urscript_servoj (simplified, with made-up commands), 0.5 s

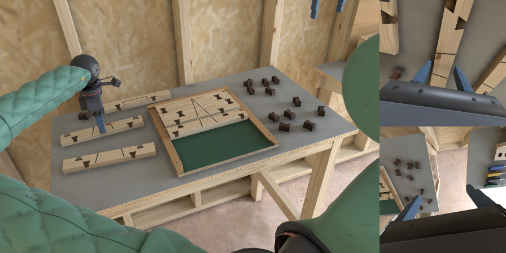R joints 134 64 -119 92 -72 101 -155, 743 -543 279, 0 0 -100, 0 -100 0, 110. L joints 103 47 -105 92 -82 84 -53, 855 299 36, 0 0 -100, -99 11 0, 55. Torso joints 525. Camera -42 360 641, 73 -32 -61, -44 -90 -6
right: servoj([2.3396, 1.1162, -2.0725, 1.6020, -1.2515, 1.7576, -2.7082])
right: rq_move(0)
left: servoj([1.7982, 0.8227, -1.8319, 1.6032, -1.4257, 1.4639, -0.9286])
left: rq_move(126)
set_torso([0.525])

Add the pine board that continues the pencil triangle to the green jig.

left: servoj([1.7785, 0.8227, -1.8357, 1.6051, -1.4407, 1.4476, -0.9242])
left: rq_move(245)
